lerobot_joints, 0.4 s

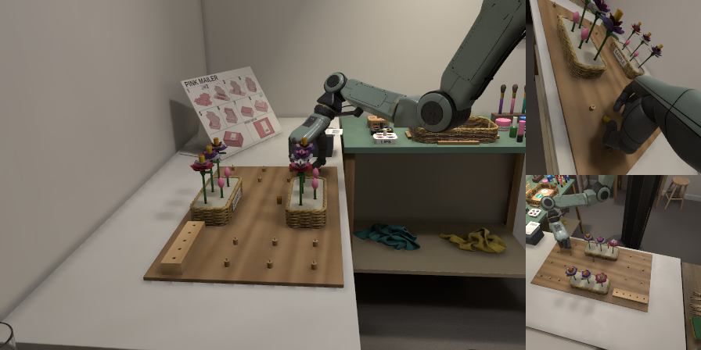R joints 8 22 78 39 -94 -80, 614 61 810, 1 3 -100, 22 97 3, 11, tips 22 35 129, 24 78 131, 8 52 90, -13 48 80. Torso joints 663. Base. Camera -197 1060 1261, 67 -66 -34, -72 -70 -4
{"j1.pos": 7.7, "j2.pos": 21.8, "j3.pos": 78.0, "j4.pos": 38.9, "j5.pos": -94.5, "j6.pos": -79.9, "grip.pos": 10, "thumb_x.pos": 22.5, "thumb_y.pos": 34.9, "thumb_z.pos": 129.2, "index_x.pos": 23.7, "index_y.pos": 77.9, "index_z.pos": 130.8, "middle_x.pos": 8.0, "middle_y.pos": 52.3, "middle_z.pos": 89.7, "ring_x.pos": -13.3, "ring_y.pos": 48.4, "ring_z.pos": 79.6, "t1.pos": 663.0, "forward.pos": 0.0, "left.pos": 0.0, "turn_left.pos": 0.0}

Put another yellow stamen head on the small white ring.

{"j1.pos": 7.6, "j2.pos": 23.0, "j3.pos": 72.7, "j4.pos": 39.0, "j5.pos": -93.3, "j6.pos": -84.9, "grip.pos": 10, "thumb_x.pos": 22.5, "thumb_y.pos": 35.0, "thumb_z.pos": 129.2, "index_x.pos": 23.7, "index_y.pos": 78.1, "index_z.pos": 130.9, "middle_x.pos": 8.0, "middle_y.pos": 52.3, "middle_z.pos": 89.8, "ring_x.pos": -13.3, "ring_y.pos": 48.5, "ring_z.pos": 79.5, "t1.pos": 663.1, "forward.pos": 0.3, "left.pos": 0.0, "turn_left.pos": 0.0}
